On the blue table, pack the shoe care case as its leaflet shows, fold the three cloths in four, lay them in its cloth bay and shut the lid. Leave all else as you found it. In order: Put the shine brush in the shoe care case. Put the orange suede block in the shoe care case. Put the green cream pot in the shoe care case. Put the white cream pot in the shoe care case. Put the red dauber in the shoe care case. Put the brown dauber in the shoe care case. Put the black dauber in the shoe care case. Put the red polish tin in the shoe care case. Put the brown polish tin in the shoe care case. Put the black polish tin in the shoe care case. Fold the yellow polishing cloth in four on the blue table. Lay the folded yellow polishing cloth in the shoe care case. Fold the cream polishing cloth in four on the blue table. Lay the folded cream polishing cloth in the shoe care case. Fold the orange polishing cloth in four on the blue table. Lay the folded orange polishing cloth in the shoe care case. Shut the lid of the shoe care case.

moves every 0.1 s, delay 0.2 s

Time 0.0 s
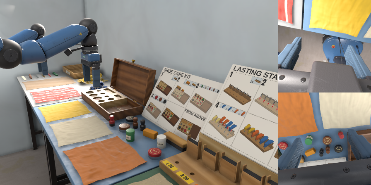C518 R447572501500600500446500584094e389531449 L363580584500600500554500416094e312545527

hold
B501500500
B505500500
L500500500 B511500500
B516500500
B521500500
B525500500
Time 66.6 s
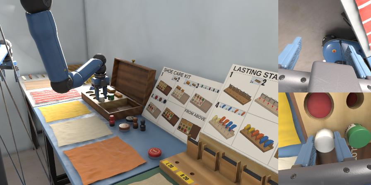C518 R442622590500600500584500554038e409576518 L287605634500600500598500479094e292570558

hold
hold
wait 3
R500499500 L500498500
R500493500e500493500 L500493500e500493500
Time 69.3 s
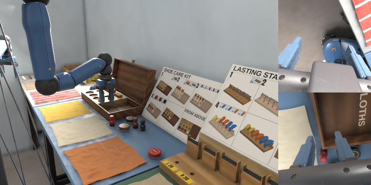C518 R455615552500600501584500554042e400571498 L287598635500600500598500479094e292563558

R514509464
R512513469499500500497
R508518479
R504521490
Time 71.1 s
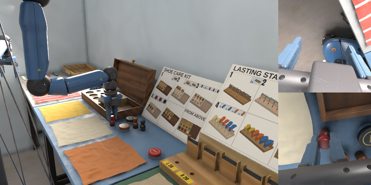C518 R463628532500600500584500554024e393571494 L287598635500600500598500479094e292563558

hold
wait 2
R500487499
R500475500
R499468506
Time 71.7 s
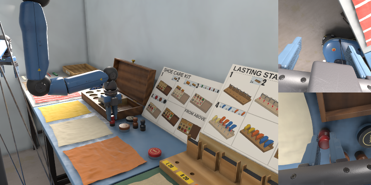C518 R463628532500600500584500554023e393571494 L287598635500600500598500479094e292563558

R498466514
R497472526
R497481537
R495487542
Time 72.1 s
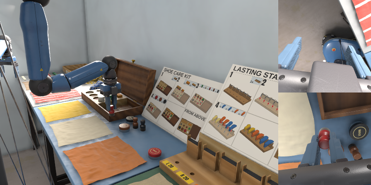C518 R463614536500600500584500554023e395571495 L287598634500600500598500479094e292563558

R494491543
R493493544
R493494544
R492495543
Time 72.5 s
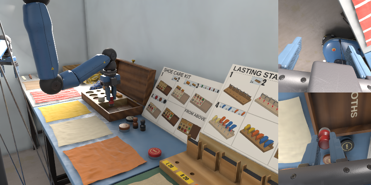C518 R461608555500600499584500554023e403571501 L287598635500600500598500479094e292563558

R492496543
R491497544
R491498544
R491498543
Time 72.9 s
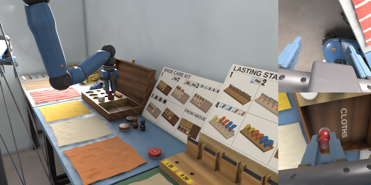C518 R457607574500600499584500554023e410570512 L287598635500600500598500479094e292563558

R490499543
R489499544
R489500542
R489502538
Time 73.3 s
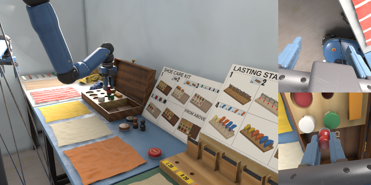C518 R453606593500600499584501554023e415566524 L287598635500600500598500479094e292563558

R489505533
R491511522
R495516512
R498517504
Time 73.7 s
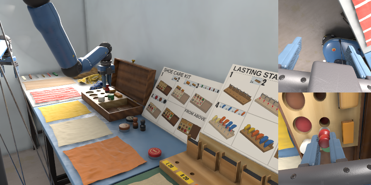C518 R448608609500600499584501554023e417561536 L287598635500600500598500479094e292563558

R500514501
R500508499
hold
hold
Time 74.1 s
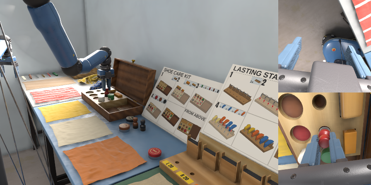C518 R447615611500600500584500554023e417561538 L287598635500600500598500479094e292563558

hold
R500501499
R501502499
R501503499
R500504499
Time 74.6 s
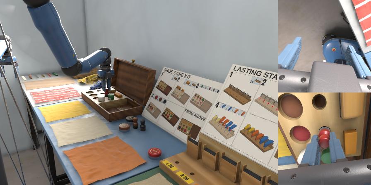C518 R447615611500600500584500554023e416561538 L287598635500600500598500479094e292563558

R500505499
R500504500500500499500
R500504500
R500504499
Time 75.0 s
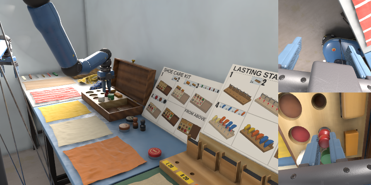C518 R447617611500600500584500554023e416561537 L287598635500600500598500479094e292563558

R500504499
R500504500
R500504500
R500504500
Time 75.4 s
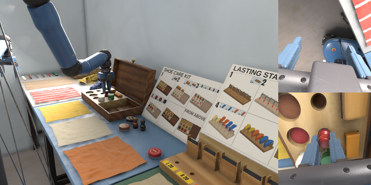C518 R447619611500600500584500554023e416561537 L287598635500600500598500479094e292563558

R500504500
R500505499
R500507499
R500500500
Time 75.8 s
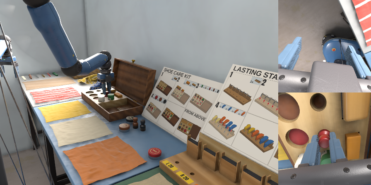C518 R447620611501600500584500554023e416561538 L287598634500600500598500479094e292563558

hold
R501500500
hold
hold
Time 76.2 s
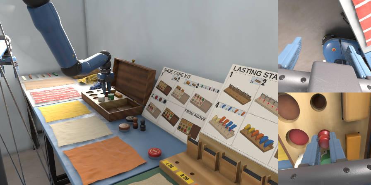C518 R447620611501600500584500554023e416561537 L287598635500600500598500479094e292563558

hold
R500500499500500500511
hold
hold
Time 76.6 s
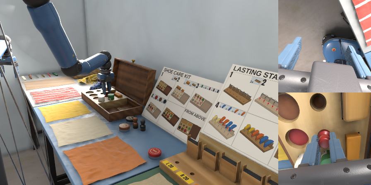C518 R447620611500600500584500554023e416561537 L287598635500600500598500479094e292563558

hold
hold
hold
R500487500
R501477497
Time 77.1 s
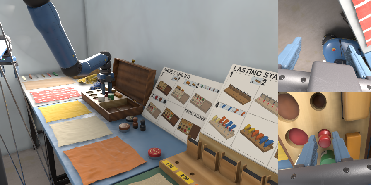C518 R447621611500600500584500554034e416561537 L287598635500600500598500479094e292563558

R508480485500499501500
R515490471
R519496463
R521498461
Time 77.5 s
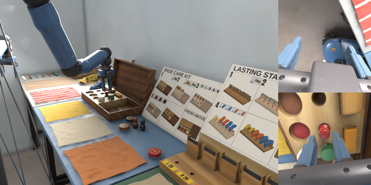C518 R449614608500600500584500554034e417562535 L287598635500600500598500479094e292563558

R521499461
R521501461500500500503
R520502461
R521501461
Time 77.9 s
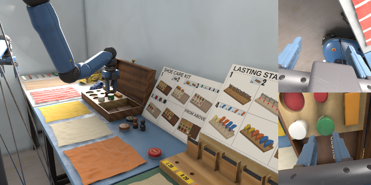C518 R458612591499600500584500555034e416566524 L287598634500600500598500479094e292563558

R521502461
R521503461
R521503461
R521503462
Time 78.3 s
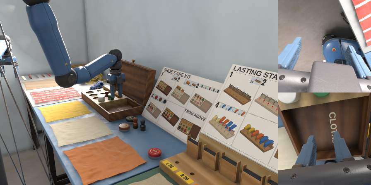C518 R467613574499600501584500555037e415569515 L287598635500600500598500479094e292563558

R520504462
R521503461499500499503
R521504461
R521505461
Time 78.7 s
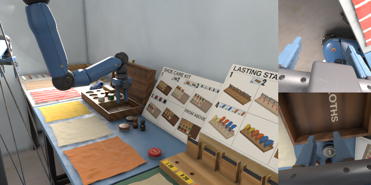C518 R476615557499600501584500555037e414570509 L287598635500600500598500479094e292563558

R521505462
R521505462
R519507464
R517510468
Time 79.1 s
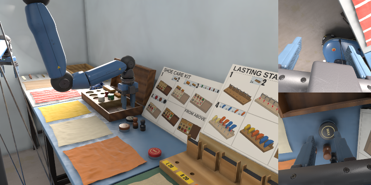C518 R485617540500600500584500555040e414570505 L287598635500600500598500479094e292563558

R512515478
R506519489
R502520496
R501517499
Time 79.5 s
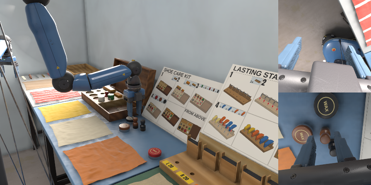C518 R492622526500600500584500555040e416570503 L287598634500600500598500479094e292563558

R500509500
hold
hold
hold
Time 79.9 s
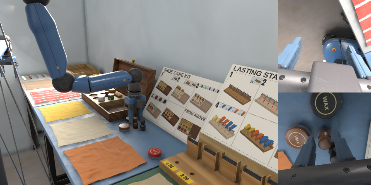C518 R493629525500600500584500555040e416570503 L287598635500600500598500479094e292563558

R500500500500500500460
hold
hold
hold
hold
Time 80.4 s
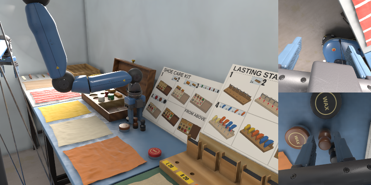C518 R493629525500600500584500555032e416570503 L287598635500600500598500479094e292563558

hold
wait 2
R500487500
R499474501
R496467507
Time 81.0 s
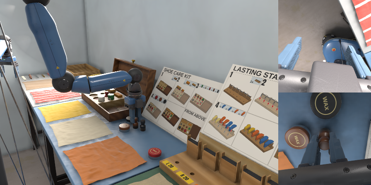C518 R493628525500600500584500555023e416570503 L287598635500600500598500479094e292563558

R491467515
R485474525
R481483534
R479489538
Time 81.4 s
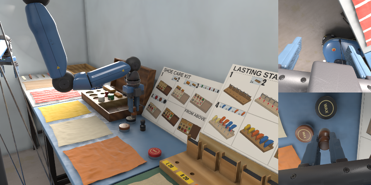C518 R490614530501600500584500555023e416570504 L287598634500600500598500479094e292563558

R478491539
R478492539
R479493540
R479494540
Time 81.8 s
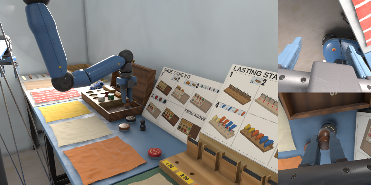C518 R481609547500600499584500555023e415570507 L287598635500600500598500479094e292563558

R479495540
R479495540
R479496540
R479497540
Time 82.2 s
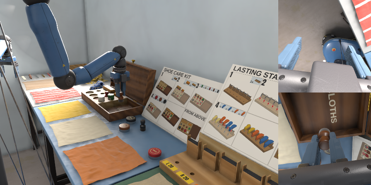C518 R472607565500600499584500555023e415569512 L287598635500600500598500479094e292563558

R478497540
R478498540
R478499539
R478500539
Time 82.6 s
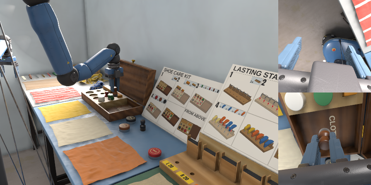C518 R462606582500600499584500555023e416567520 L287598635500600500598500479094e292563558

R478500540
R478499540
R478499539
R477499539
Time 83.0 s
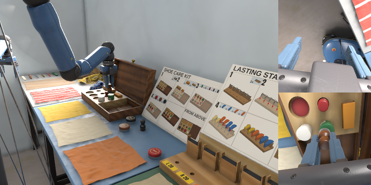C518 R452606600500600499584500555023e417564530 L287598635500600500598500479094e292563558

R478500539
R480503536
R483507531
R488513521
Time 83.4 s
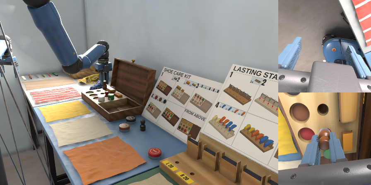C518 R443606617500600499584500555023e416559542 L287598635500600500598500479094e292563558

R494517511
R498517504
R500514501
R500508499
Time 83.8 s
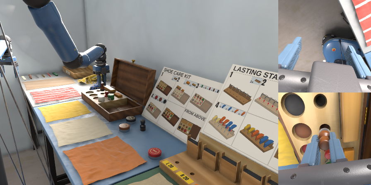C518 R438612626500600499584500555023e415554549 L287598635500600500598500479094e292563558

hold
hold
R500500500
R500502500
R501503500
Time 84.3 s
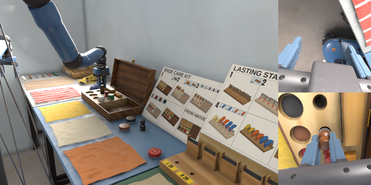C518 R438615625500600500584500555023e415554549 L287598635500600500598500479094e292563558

R500504500
R500505500
R500505500
R500504500
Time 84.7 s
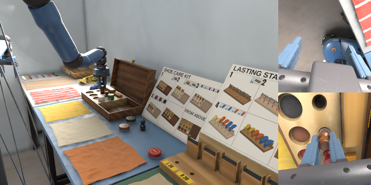C518 R438617626500600500584500555023e415554549 L287598635500600500598500479094e292563558

R500504499
R500505499
R500505499
R500504500
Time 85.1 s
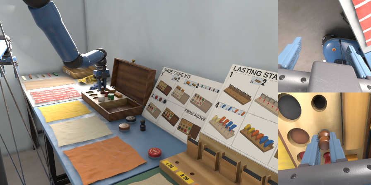C518 R438619626500600500584500555023e415554550 L287598635500600500598500479094e292563558

R500504500
R500505500
R500505500
R500504500
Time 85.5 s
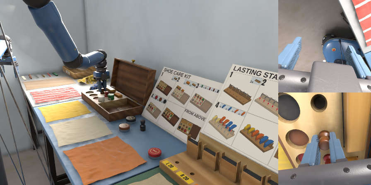C518 R438621626500600500584500555023e415554550 L287598635500600500598500479094e292563558

R500505500
R500500500
hold
hold
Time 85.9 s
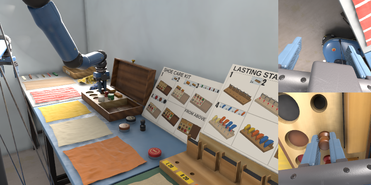C518 R438622626500600500584500555023e416554550 L287598634500600500598500479094e292563558

hold
hold
hold
R500500500500500500511
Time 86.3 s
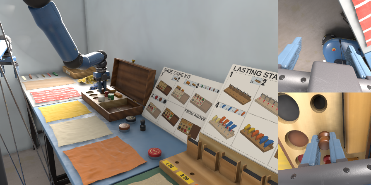C518 R438622626500600500584500555023e415554550 L287598635500600500598500479094e292563558

hold
hold
hold
hold
R500500500
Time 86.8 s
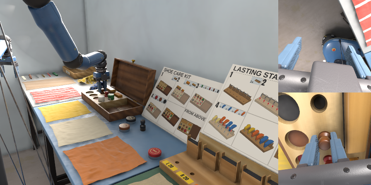C518 R438622626500600500584500555033e415554550 L287598635500600500598500479094e292563558

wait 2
R500486499
R502475497501501500500
R509478485
R516486472
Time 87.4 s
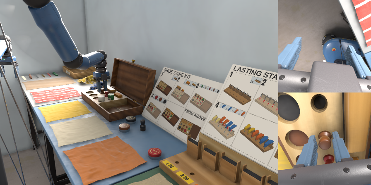C518 R438620626500600500584500555034e415554549 L287598635500600500598500479094e292563558

R521493463
R524497460
R524500459
R524500459
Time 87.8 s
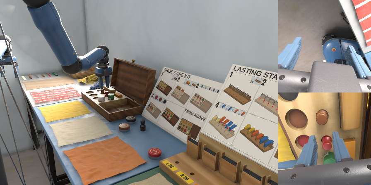C518 R444613615500600501584499554034e416560540 L287598635500600500598500479094e292563558

R524500459
R524501460499500500503
R524502460
R524502459
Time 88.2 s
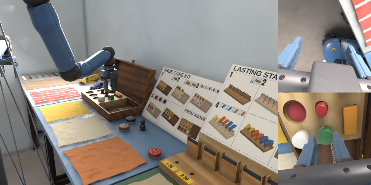C518 R455612597500600501584500554034e416565528 L287598635500600500598500479094e292563558

R524502459
R524502460
R524502460
R524503460
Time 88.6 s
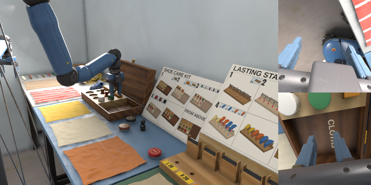C518 R466613579500600501584500554037e416568518 L287598635500600500598500479094e292563558

R524503460
R524503460500500500503
R524504460
R525504460
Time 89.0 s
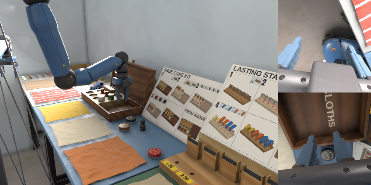C518 R476615561500600501584500554037e416569511 L287598635500600500598500479094e292563558

R525503460
R524503460
R524504460
R524504460
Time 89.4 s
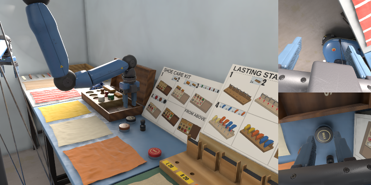C518 R487616544499600501584500554040e417569507 L287598635500600500598500479094e292563558

R523505461
R521508464
R516514475
R509519486
